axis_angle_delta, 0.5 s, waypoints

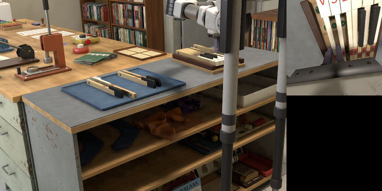R 671 -395 76, -1 -1 -100, 11 99 -1, 12. Camera -723 1135 573, 76 -56 -34, -61 -79 -5

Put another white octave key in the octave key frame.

position: 0.0 0.0 -1.3; gripper: 2.7
